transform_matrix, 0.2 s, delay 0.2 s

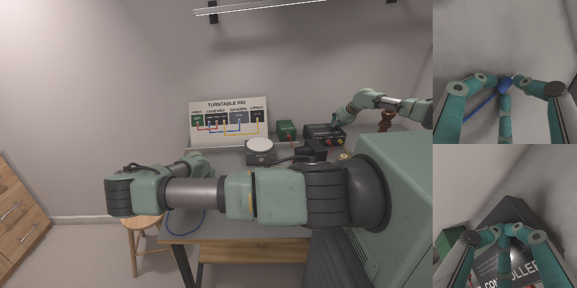R 798 -157 84, 59 15 -79, -77 -20 -61, 0, tips 0 -6 147, 5 2 146, -5 2 146. L 465 480 19, 59 -3 -81, 81 -3 59, 27, tips 0 22 147, 19 -10 146, -19 -10 146. Base. Camera -232 342 629, 85 11 -51, 6 -99 -10
right matrix: 0.253 -0.769 0.588 0.798 -0.968 -0.200 0.154 -0.157 -0.001 -0.608 -0.794 0.084; gripper: 0.000; thumb: 0.000 -0.006 0.147; index: 0.005 0.002 0.146; middle: -0.005 0.002 0.146
left matrix: 0.045 0.809 0.586 0.465 0.999 -0.033 -0.031 0.480 -0.006 0.587 -0.810 0.019; gripper: 0.027; thumb: 0.000 0.022 0.147; index: 0.019 -0.010 0.146; middle: -0.019 -0.010 0.146
base: 0.000 0.000 0.000

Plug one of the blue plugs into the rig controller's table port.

right matrix: 0.254 -0.774 0.580 0.798 -0.967 -0.202 0.154 -0.155 -0.002 -0.600 -0.800 0.076; gripper: 0.033; thumb: 0.000 0.019 0.130; index: -0.024 -0.014 0.122; middle: 0.023 -0.013 0.122
left matrix: 0.046 0.808 0.587 0.468 0.999 -0.037 -0.026 0.480 0.000 0.588 -0.809 0.016; gripper: 0.011; thumb: 0.000 0.010 0.147; index: 0.009 -0.005 0.147; middle: -0.009 -0.005 0.147
